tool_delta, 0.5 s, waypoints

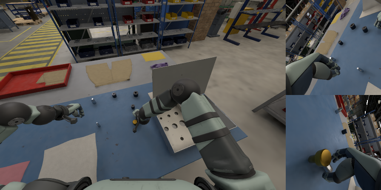R -34 660 348, 19 97 17, -65 -1 76, 41, tips 12 12 104, 20 66 105, 5 66 105, -9 34 55. L -348 482 268, 0 100 0, 1 0 -100, 0, tips 13 -35 105, 20 -41 105, 6 -42 105, -8 -35 51. Base. Head 0 49. Camera 684, 0 75 66, 100 0 0

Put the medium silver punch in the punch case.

R504500514500500500499t500501500i500500500r500500500 L500500500500500500501t500496499i499502499m500503499r500500500 B500500500
